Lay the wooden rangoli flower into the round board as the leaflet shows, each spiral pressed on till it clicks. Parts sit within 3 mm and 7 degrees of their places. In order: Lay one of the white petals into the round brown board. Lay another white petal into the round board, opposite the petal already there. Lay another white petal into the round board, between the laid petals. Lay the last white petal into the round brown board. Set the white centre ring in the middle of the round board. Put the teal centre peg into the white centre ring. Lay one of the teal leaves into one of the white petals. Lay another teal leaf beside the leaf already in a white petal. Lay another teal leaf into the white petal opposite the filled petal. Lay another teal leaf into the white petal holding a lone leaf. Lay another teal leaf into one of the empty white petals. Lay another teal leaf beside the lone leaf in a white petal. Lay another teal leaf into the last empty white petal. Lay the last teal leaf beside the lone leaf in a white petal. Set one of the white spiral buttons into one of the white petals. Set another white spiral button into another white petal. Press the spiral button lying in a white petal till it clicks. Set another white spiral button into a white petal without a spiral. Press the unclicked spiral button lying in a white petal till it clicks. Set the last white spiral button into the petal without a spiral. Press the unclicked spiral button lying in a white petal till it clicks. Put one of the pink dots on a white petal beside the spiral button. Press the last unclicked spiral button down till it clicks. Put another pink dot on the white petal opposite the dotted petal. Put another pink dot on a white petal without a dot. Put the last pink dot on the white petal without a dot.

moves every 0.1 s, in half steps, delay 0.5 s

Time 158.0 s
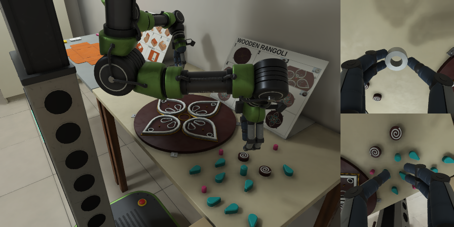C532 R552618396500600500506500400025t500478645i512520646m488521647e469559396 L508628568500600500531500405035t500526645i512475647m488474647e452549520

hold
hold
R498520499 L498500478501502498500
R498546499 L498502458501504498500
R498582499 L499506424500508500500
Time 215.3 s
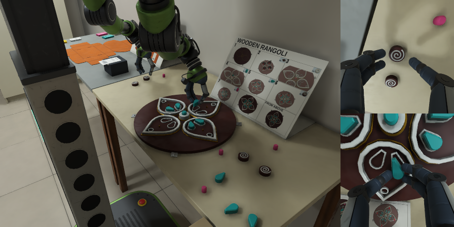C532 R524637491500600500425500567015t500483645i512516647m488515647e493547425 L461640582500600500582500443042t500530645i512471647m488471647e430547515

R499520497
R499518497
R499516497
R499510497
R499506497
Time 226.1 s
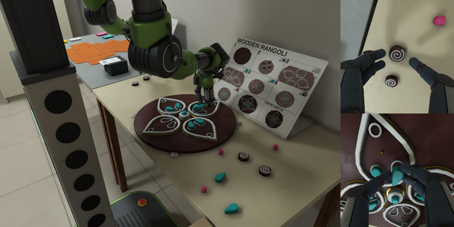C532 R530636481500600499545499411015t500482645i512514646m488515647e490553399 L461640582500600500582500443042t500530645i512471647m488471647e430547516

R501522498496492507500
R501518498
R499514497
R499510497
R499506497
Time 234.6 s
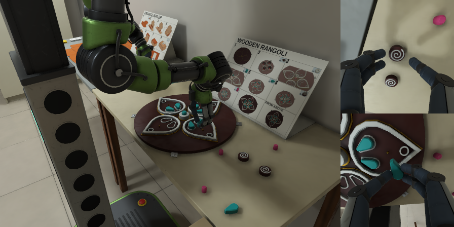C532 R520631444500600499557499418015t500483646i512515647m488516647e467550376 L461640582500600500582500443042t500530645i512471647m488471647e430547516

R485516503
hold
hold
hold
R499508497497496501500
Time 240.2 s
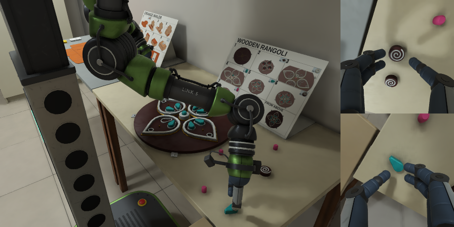C532 R538639362500600500521500598024t500479646i512520647m488520647e464550397 L461640582500600500582500443042t500530645i512471647m488471647e430547516

R501528498
R498526499
R498522499
R498516499
R499510497
hold
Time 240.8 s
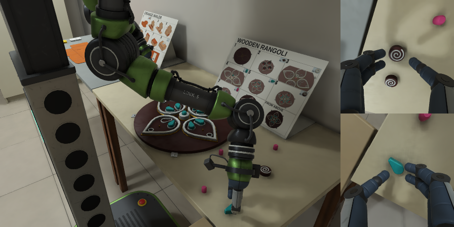C532 R538642362500600500524500597028t500477646i512522647m488522647e465551397 L461640582500600500582500443042t500530645i512471647m488471647e430547516

hold
hold
Rt500506500i500494500m500494500
hold
Rt500506500i500494500
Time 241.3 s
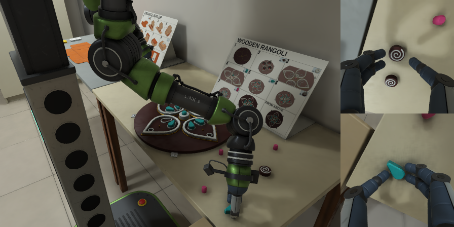C532 R538646362500600500524500597028t500477646i512522647m488522647e467551397 L461640582500600500582500443042t500530645i512471647m488471647e430547516

Rt500506499i500493499m500494499
Rt500501499i500493499m500494499
Rt500503499i500497499m500498499
Rt500506498i500496498m500497499
Ri500498499m500498499
R500488500i500497499
R500468500m500497499
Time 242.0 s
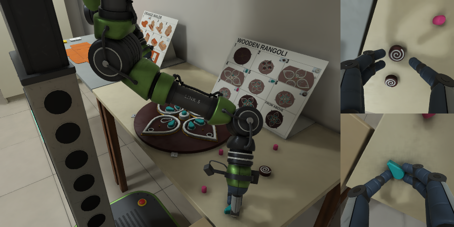C532 R538646362500600500524500597017t500482646i512516647m488517647e467551397 L461640582500600500582500443042t500530645i512471647m488471647e430547516

R515446506500488500500
R541428521500470500500
R561430550500454500500
R568446584500442500500
R553470614500436500500
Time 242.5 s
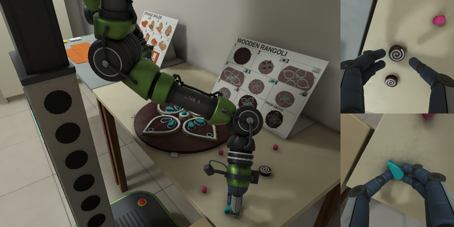C532 R538646362500600500524500597015t500483646i512516647m488516647e467551397 L461640582500600500582500443042t500530645i512471647m488471647e430547516

R526488634500434500500
R495496644502432501500
R465500643503434499500
R445500639503434499500
R430502633504434500500
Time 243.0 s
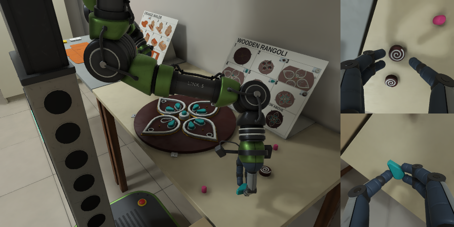C532 R547633370500600500500500600015t500483646i512516647m488516647e465551394 L461640582500600500582500443042t500530645i512471647m488471647e430547516

R422502626503432502500
R414502621503430502500i500495498
R405500616503426502500
R399502611503420502500
R394502603503414502500
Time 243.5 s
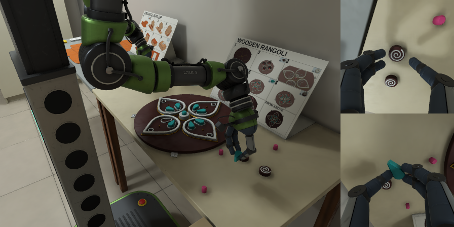C532 R548631398500600499456501590015t500483646i512516647m488516647e463550381 L461640582500600500582500443042t500530645i512471647m488471647e430547516

R391502600503406502500
R395500593503402504500
R403500588501398503500
R412500584501398503500
R419502579501396503500
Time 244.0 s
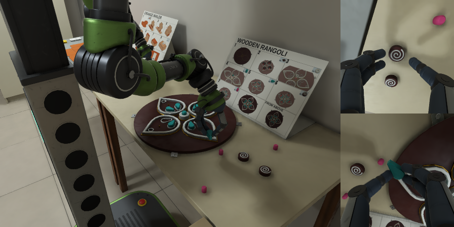C532 R527631429501600499412501548015t500483646i512516647m488516647e471548367 L461640582500600500582500443042t500530645i512471647m488471647e430547516

R424504579503398504500
R427506581503398502500
R438516573503412502500
R454532554502432501500
R472534533502456501500
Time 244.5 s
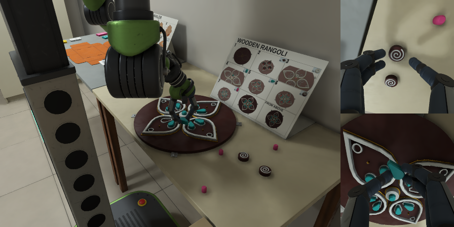C532 R507631448501600499401501483015t500483646i512516647m488516647e484549364 L461640582500600500582500443042t500530645i512471647m488471647e430547516

R487524515
hold
hold
R500500496502500501500
hold
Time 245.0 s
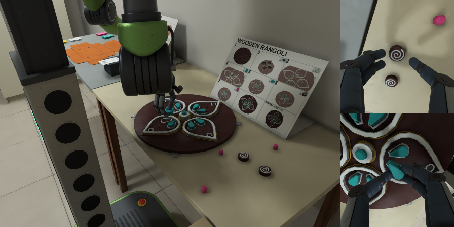C532 R491634467501600499442500418015t500483646i512516647m488516647e487551371 L461640582500600500582500443042t500530645i512471647m488471647e430547516

hold
R498508499499494502500 L499508497500502500500
R498516499499490502500 L500516496500504500500
R498522499499490502500 L500522496
R499522497 L500524496
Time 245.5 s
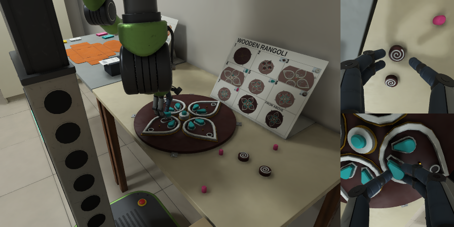C532 R489637469500600500451500413015t500483646i512516647m488516647e487551373 L461640582500600500582500443042t500530645i512471647m488471647e430547516

R499518497501496503500 L499522497
R499514497 L499520497
R499510497 L499514497
R499506497 L498508499
hold
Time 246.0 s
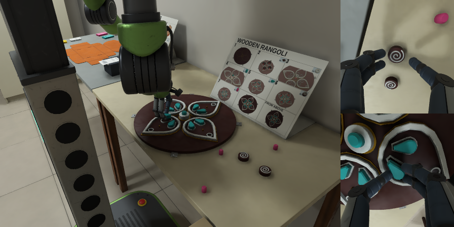C532 R489639469499600499454499411015t500483646i512516647m488516647e487551373 L461643582500600500581500442042t500530645i512471647m488471647e431547517

R501504498
hold
hold
R499504497501500498500
hold
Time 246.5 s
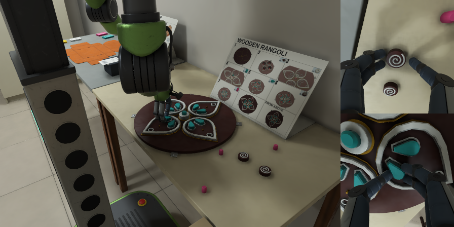C532 R489642469498600499456499410015t500483646i512515646m488516647e487551374 L461647582500600500581500442042t500530645i512471647m488471647e431545520

hold
hold
Rt500504499i500497500 Lt500496500i500504500m500504500
Rt500501500i500499500m500499500 Lt500495500i500505500m500505500
Rt500499500i500501500m500501500 Li500505500m500505500
Rt500498500i500502500m500502500 Lt500495500i500505500m500505500
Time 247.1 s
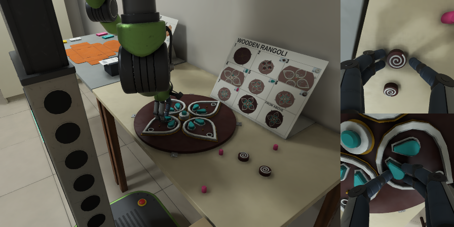C532 R489642469498600499456499410015t500483646i512516646m488516647e487551374 L461647582500600500581500442042t500530645i512471647m488471647e431545521

Rt500497500i500504500m500504500 Lt500495500i500505500m500505500
Rt500496500 Lt500495500i500505500m500505500
Ri500504501 Lt500499500i500501500m500501500
Rt500495501i500503501 Lt500496499i500504499m500503499
R499498497t500495501i500501500 L501496498t500494498i500505498m500504498
R500482496t500494501 L501480498t500493498i500506498m500506498
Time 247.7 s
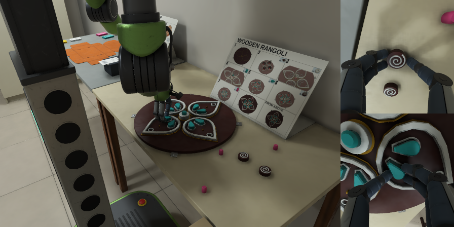C532 R489642469499600499456499410017t500483646i512516646m488517647e487551374 L461647582500600500581500442032t500525645i512476647m488476647e431545521

R507464492500502500500 L503458495m500505499
R529452473500516500500 L517432478502498501500
R556450449498532499500t500501500 L535418451502492501500
R582464427498550499500 L561432420500488500500
R600480416500562500500t500502500 L578456397500486500500
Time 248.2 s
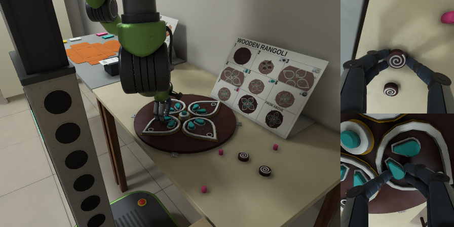C532 R489642469499600500456499410022t500481645i512520647m488520647e487551374 L461647582500600500581500442029t500524646i512477647m488478647e431545521

R608492409501572498500 L590482385500484500500
R611498409499576497500 L593494383500482500500
R610500410499580497500 L593498383498482499500
R609500408497584496500 L593500383498480499500
R610500410499586497500 L593500383499480497500
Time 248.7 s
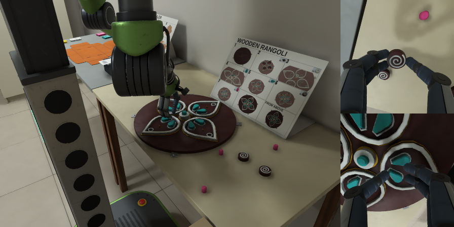C532 R495634463498600499445499416026t500477646i512520646m488520647e484549366 L465635577500600501583500444029t500524646i512478647m488478647e430550506

R611500409497584496500 L594500381499480497500
R611500409497582496500 L594500381499480497500
R611502409497578496500 L596500382501478498500
R607510411497570498500 L595500384501478498500
R601518419497562498500 L595500384499480497500
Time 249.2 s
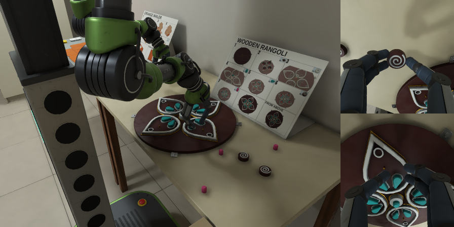C532 R522633442498600501407498464025t500478646i512520646m488520647e471547362 L487632550499600500590501457029t500524646i512478647m488478647e426553488

R576532437497548498500 L596500382499482497500
R549540458498534499500 L596500382499482497500
R523532479498518499500 L592504384499484497500
L587510390499486497500
L567524414499488497500
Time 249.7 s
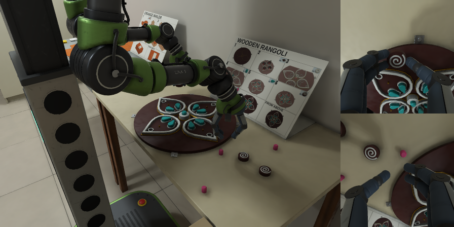C532 R544633424499600501402499520025t500478646i512520646m488520647e465549376 L506632527498600500595502470029t500524646i512478647m488478647e423553483

R498500499 L547532441499492497500
L521528471
hold
L499504497
hold
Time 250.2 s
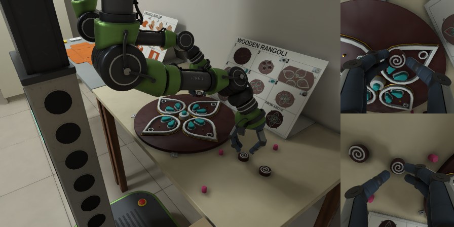C532 R557640413499600501412499548025t500478646i512520646m488520647e471551385 L529633499499600500599501485029t500524646i512478647m488478647e431553485

hold
hold
hold
R496498503 L497500501
L496500503
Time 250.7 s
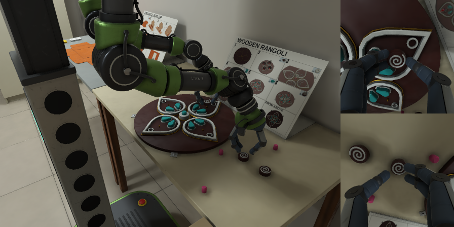C532 R557640413500600500412500547025t500478646i512520646m488520647e471551385 L535638491500600500599500488029t500524646i512478647m488478647e437552485

hold
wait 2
R498506499t500496500i500504501m500504500 L500504500
R498512499t500492500i500509501m500509500 L500510500501498498500
R497516501i500509500 L498516499
R497516501 L498516499
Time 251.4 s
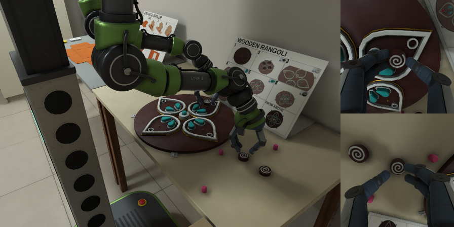C532 R557640413500600500412500547025t500478646i512520646m488520647e471551384 L535638491500600500599500488029t500524646i512478647m488478647e437552485

R496516500 L498516499
R498518499i500501500 L498514499
R498518499 L498510499
R498518499 L498506499
R498514499
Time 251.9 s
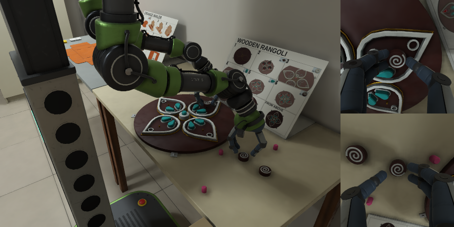C532 R557642414499600500412499548039t500471646i512527647m488528647e471552385 L535640491500600500599500489029t500524646i512478647m488478647e437552485

R498510499
hold
hold
hold
Rt500505500i500495500m500494500 Lt500497499i500503499m500502499
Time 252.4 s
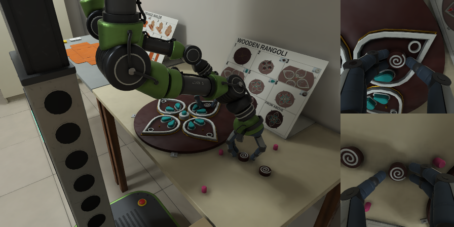C532 R557646413500600500412500547042t500470646i512529647m488529647e473552385 L535643491500600500599500489029t500524646i512478647m488478647e439552485

Lt500499500i500501500m500501500
Rt500506500i500495500 Lt500502500i500498500m500498500
Rt500506500i500495500m500494500 Lt500503500i500497500m500497500
Rt500506500i500495500m500494500 Lt500504500i500496500m500496500
Rt500501500i500495500m500499500
Rt500503499i500499500m500497499 Lm500497500
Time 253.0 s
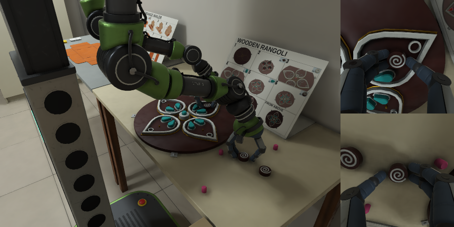C532 R557647413500600500412500547038t500472646i512527647m488527647e473552386 L535643491501600500599499489029t500524646i512477647m488478647e439552485

Rt500506498i500497499m500495498 Lm500497500
Rt500507497 L497498501
Rt500507498i500496499m500494499 L497492501m500497500
Rt500507498 L497484501
Ri500496499 L498478499m500497501
L505480498m500499500
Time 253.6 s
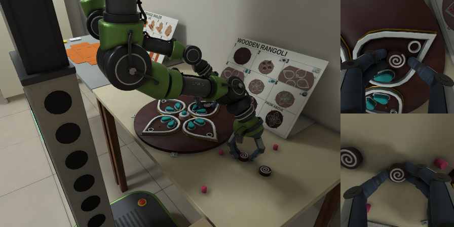C532 R557647413500600500412500547030t500476646i512523647m488523647e473552386 L535643491501600500599499489037t500528646i512473647m488475647e439552485

L517486498m500501500
L529494498499500502500
L534498496
L528502495
L515506497
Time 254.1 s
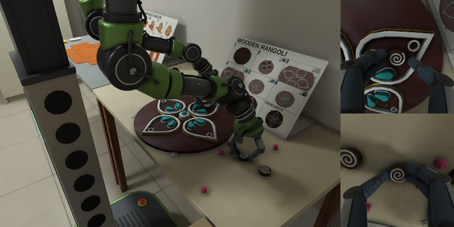C532 R557647413500600500412499547028t500477645i512522647m488522647e473552386 L535640491501600500599499489039t500528646i512473647m488472647e438552485

L505508498
L500508500
L497510501
L497512501i500501500
L497512501m500501500
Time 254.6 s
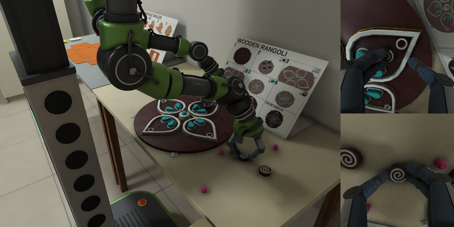C532 R557647413499600500412499547028t500477645i512522647m488522647e473552386 L541639491500600500599500489039t500528646i512473647m488473647e444551486

Li500502500
Lm500502500
hold
hold
R499484502 L496490500i500502501m500502501
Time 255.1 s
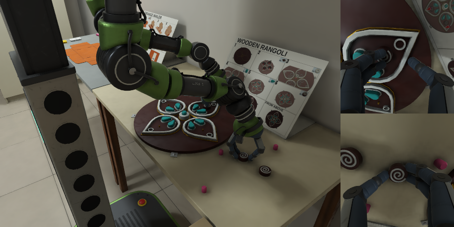C532 R556647413500600500412499548028t500477645i512522647m488522647e473552386 L542640491499600500599501489039t500528646i512472646m488472646e446550486

R499466502498504499500 L491470504
R493444508499526497500 L465456526
R485434515501552498500 L429454554i500499500m500499500
R474438527500578500500 L399468574i500499500
R464452539500592500500 L385484587500502500500
R460468546499598502500 L380494591
R460480546499598502500 L381500594
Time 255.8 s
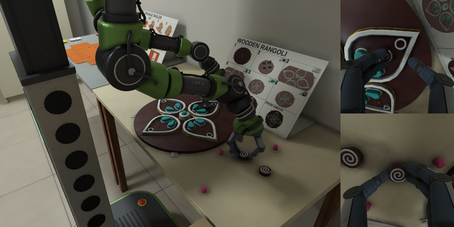C532 R557645413500600500412500548029t500477645i512522647m488523647e472552385 L542639491499600500599501489038t500528646i512474647m488474647e444551486

R462490547499600502500 L382500592502502501500
R461494545502600501500 L382500592
R459498544508598498500 L380500591502502501500
R459498541518594492500 L380498591502502501500
R460500539522594489500 L380498591
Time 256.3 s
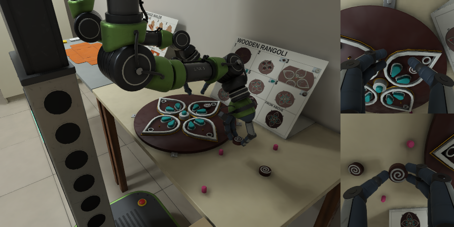C532 R551633420501600500451500587028t500477645i512522647m488523647e476552385 L521632506500600499599500488038t500528646i512473647m488473647e425553484

R461500538524596490500 L380500591502502501500
R462500539520598497500 L382500592
R464500539516598504500 L382500592501502503500
R462502543508598514500 L381500594501502503500
R461504545500598521500t500505499i500495498m500494497 L381502594501502503500
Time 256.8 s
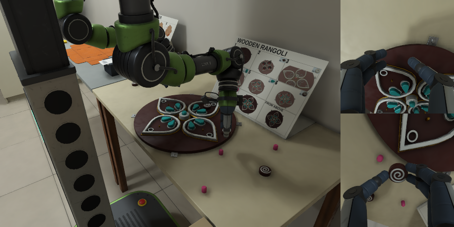C532 R543632430505600504524495597028t500477645i512522647m488523647e482553389 L495632527500600500599500487038t500528646i512473647m488473647e415552476

R460510551494594524500 L383510590
R460516551490588526500 L390518585499502502500
R466524540494574519500 L415532565
R475528527498558512500 L444542542
R486522513500534504500 L471534518
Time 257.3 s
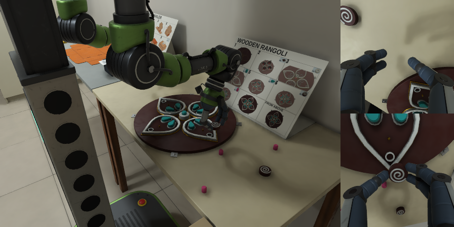C532 R534632439513599509583484554028t500477645i512522647m488523647e480553387 L469632548501600500599499486038t500528646i512473647m488473647e420552474

R494512503502516501500
L496502500
hold
hold
R500506500503498502500 L501508498502502501500t500502500i500498500m500498500
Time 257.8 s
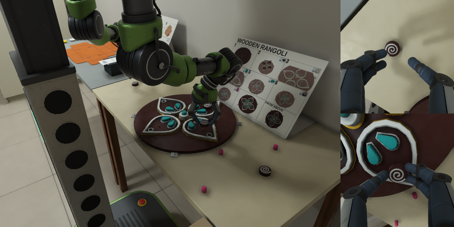C532 R526636449500600499600500496028t500476646i512522646m488522646e485553391 L448638565501600499599499485038t500528646i512473647m488473647e424553486

R500512500503494504500 L501518498
R500518500503494504500 L499524497
R500518500503494502500 L499524497
R499518497 L499524497
R499516497 L499520497
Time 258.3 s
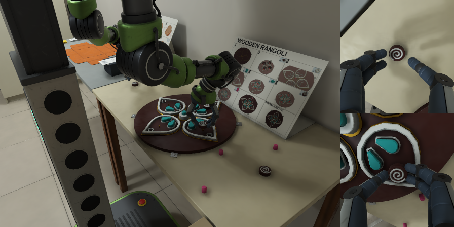C532 R526638449500600500599500489028t500476646i512522646m488522646e484553391 L447640565500600500599500485038t500528646i512473647m488473647e424553488

R499510497500500500500 L498514499
R498506499t500507498i500496499m500495499 L498508499
hold
L499502497
R499500497 L499500497
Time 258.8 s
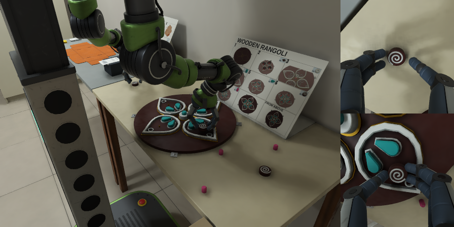C532 R526641449498600502600502492028t500476646i512522646m488522646e486553393 L447645565500600500599500484042t500530646i512471647m488471647e424553490

hold
hold
hold
hold
L500498496
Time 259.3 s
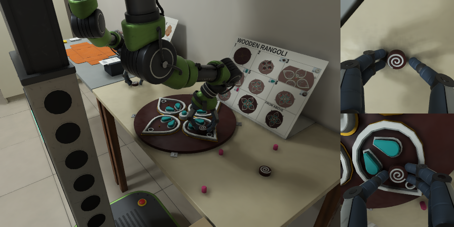C532 R526643449498600502600502492028t500476645i512522646m488522646e487553393 L447647565500600500599500484042t500530646i512471647m488471647e424553491

R499500497
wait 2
Rt500505499i500497499m500496499 Lt500495500i500505500m500505500
Rt500502500i500499500m500499500 Li500506500
Rt500499500i500501500m500501500 Lt500494500m500506500
Rt500498500i500502500m500502500 Lt500494500i500506500m500506500
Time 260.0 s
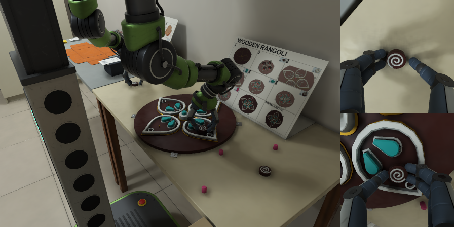C532 R526643449498600502600502492028t500476645i512522646m488522646e486553393 L447647565500600500599500484042t500530646i512471647m488471647e424553491

Rt500497500i500503500m500503500 Lt500494500i500506500m500506500
Lt500500499i500501500m500502500
Ri500502500 Lt500496499i500503499m500503499
Lt500493497i500505498m500504498
Rt500498500
R498494499 Lt500493498
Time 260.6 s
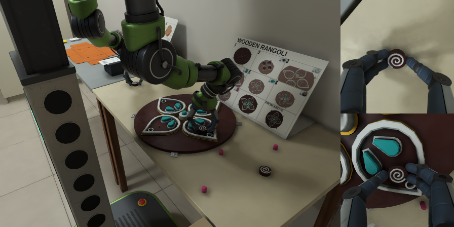C532 R526643449498600502600502492032t500475646i512524646m488524646e486553393 L447647565500600500599500484031t500524646i512477647m488477647e424553491

R498488499 Lm500505499
R499480497 Li500506498
R501478498
R513482498498500499500i500501500m500501500
R525490496496500495500
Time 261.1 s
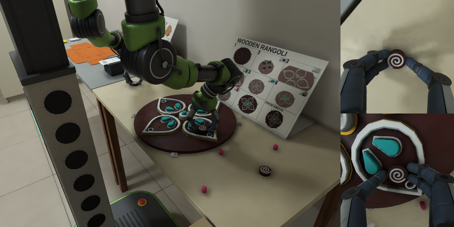C532 R526643449498600502600502492035t500473646i512526646m488526646e486553393 L447647565500600500599500484029t500523645i512477647m488478647e424553491

R534496496
R535500494
R524504498
R513508498
R504510497
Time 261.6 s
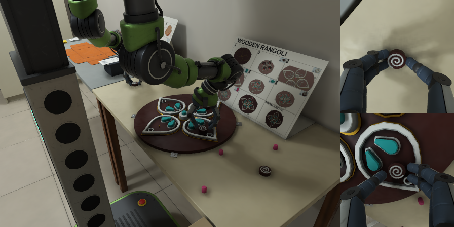C532 R527639449498600501600502492037t500472646i512526646m488526646e486553392 L447647565500600500599500484029t500523645i512477647m488478647e424553491

R499510497
R499512497t500501500
R499512497
hold
hold
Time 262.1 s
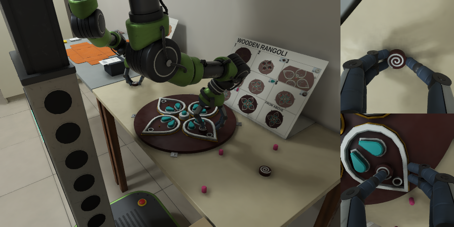C532 R533640449499600500600501492038t500471646i512527646m488527646e489553395 L447647565500600500599500484029t500523645i512478647m488478647e424553491

hold
hold
R499496497t500500501 L501478498
R502480492 L503454495500504500500
R520462468500494496500 L517428473500522500500
R541452438501486494500 L535418446500544500500
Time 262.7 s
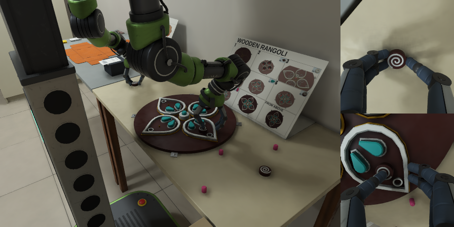C532 R533640449498600500600502493037t500472645i512527646m488527646e490553396 L447647565500600500599500484029t500523645i512478647m488478647e424553491

R559464407505478487500 L556434412500564500500
R571480386507472479500 L573460390500578500500
R578492377505464475500 L583484377498588499500
R582498374499456477500 L586494372498596499500
R584500375493450484500 L586498372498600499500
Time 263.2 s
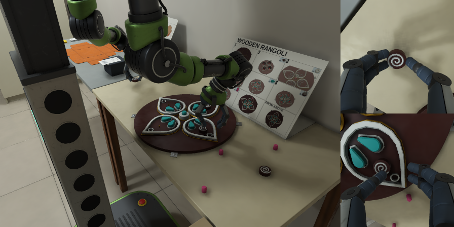C532 R535636446500600500600500495037t500472646i512527646m488527646e488553395 L449639563500600500597500476029t500523645i512478647m488478647e424553487

R583502377488450493500 L586500372498602499500
R582510378487456507500 L587500372498600499500
R577522387486464517500 L587502373498596499500
R558534418487476523500 L587506374497590498500
R536538452491486520500 L581512380496580500500
